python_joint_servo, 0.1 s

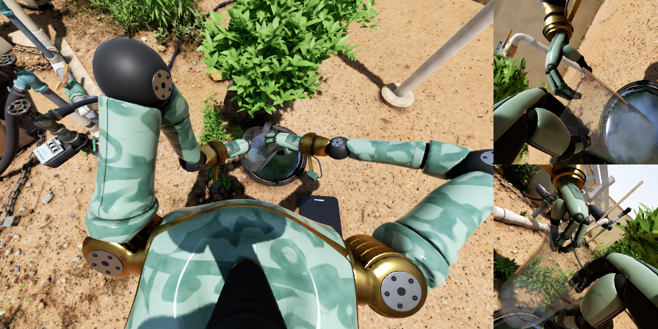R joints 109 50 43 122 -13 2 -82, 363 -52 272, 14 31 -94, 38 86 34, 35, tips 12 14 104, 17 62 106, 3 62 105. L joints 134 -9 9 142 -29 63 -21, 340 43 275, 34 -11 -93, -51 81 -29, 0, tips 12 -29 103, 17 -39 104, 3 -44 105. Torso joints 49. Camera 109 5 763, 36 4 -93, 11 -99 0
right.servo_j([1.906, 0.869, 0.759, 2.124, -0.221, 0.036, -1.434])
right.gripper.move(0.035)
right.move_thumb(0.012, 0.014, 0.104)
right.move_index(0.017, 0.062, 0.106)
right.move_middle(0.003, 0.062, 0.105)
left.servo_j([2.339, -0.154, 0.155, 2.485, -0.507, 1.099, -0.374])
left.gripper.move(0.000)
left.move_thumb(0.012, -0.029, 0.103)
left.move_index(0.017, -0.039, 0.104)
left.move_middle(0.003, -0.044, 0.105)
torso.move(0.049)

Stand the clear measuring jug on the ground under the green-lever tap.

right.servo_j([2.024, 0.867, 0.707, 2.158, -0.190, 0.015, -1.401])
right.move_thumb(0.013, 0.016, 0.104)
right.move_index(0.017, 0.064, 0.105)
right.move_middle(0.004, 0.064, 0.105)
left.servo_j([2.339, -0.153, 0.154, 2.486, -0.508, 1.102, -0.375])
left.move_thumb(0.014, -0.038, 0.100)
left.move_index(0.016, -0.033, 0.102)
left.move_middle(0.004, -0.040, 0.103)
